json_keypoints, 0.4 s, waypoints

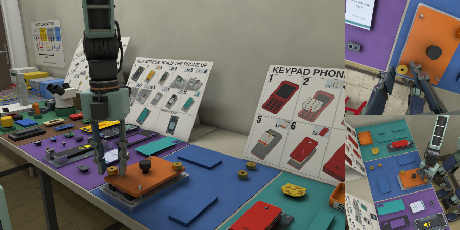R 377 77 64, 0 -1 -100, 56 -83 1, 39. Base. Camera 11 -464 366, 71 65 -27, 67 -74 -3
{"arm": {"points": [377.0, 77.9, 184.1, 360.1, 101.2, 64.0, 393.2, 52.5, 64.3]}, "base": [0.0, 0.0, 0.000]}

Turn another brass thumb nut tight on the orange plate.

{"arm": {"points": [376.9, 77.7, 184.0, 378.1, 87.5, 64.0, 375.1, 67.7, 64.0]}, "base": [-0.1, 0.0, 0.000]}
